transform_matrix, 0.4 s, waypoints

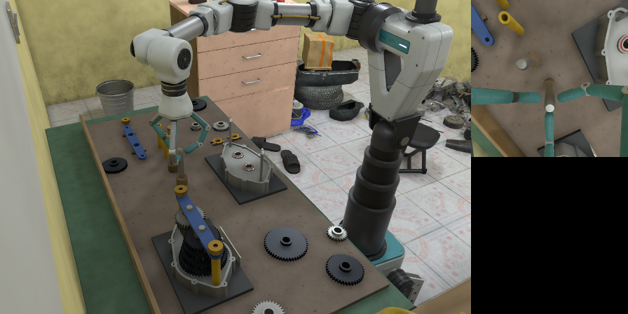R 680 -25 940, 0 0 -100, -58 81 0, 29, tips 0 -21 168, 18 10 168, -18 10 168. Base. Camera 870 830 1563, -31 -76 -57, -93 37 1
matrix: -0.814 -0.581 -0.003 0.680 -0.581 0.814 -0.001 -0.025 0.003 0.001 -1.000 0.940; gripper: 0.029; thumb: 0.000 -0.021 0.168; index: 0.018 0.010 0.168; middle: -0.018 0.010 0.168
base: 0.000 0.000 0.000

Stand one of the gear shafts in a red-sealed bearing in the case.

matrix: -0.811 -0.585 0.000 0.680 -0.585 0.811 0.000 -0.026 0.000 0.001 -1.000 0.932; gripper: 0.027; thumb: 0.000 -0.018 0.168; index: 0.016 0.009 0.168; middle: -0.016 0.009 0.168
